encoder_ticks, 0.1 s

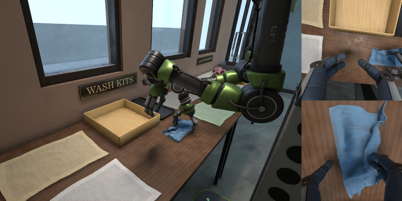R joints -33 5 74 21 -111 35, 345 -5 29, 2 0 -100, 100 1 2, 92, tips 0 -55 146, 12 54 147, -12 54 147. L joints 16 -15 122 43 -105 84, 387 228 203, 17 0 -99, 1 -100 0, 30, tips 0 24 146, 12 -23 147, -12 -23 147. Torso joints 789. Base. Camera -16 749 546, 58 -71 -41, -76 -64 4
1669,2101,2885,2289,782,2442,92,0,-55,146,12,54,147,-12,54,147,2230,1878,3435,2534,850,2999,30,0,24,146,12,-23,147,-12,-23,147,789,0,0,2048

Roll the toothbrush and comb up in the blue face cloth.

1671,2108,2861,2291,794,2434,92,0,-55,146,12,54,146,-12,54,147,2230,1878,3435,2534,850,2999,30,0,24,146,12,-23,147,-12,-23,147,789,0,0,2048
